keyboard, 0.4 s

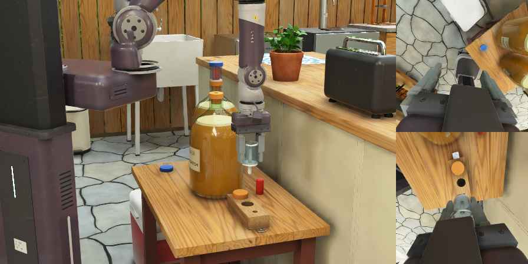R 136 435 1342, 0 100 0, 97 1 26, 41. L -254 227 1841, 0 100 0, 85 0 -53, 94. Base. Camera 615, 0 26 97, 100 1 0

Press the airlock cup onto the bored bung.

R> a19 r82 w49 x10
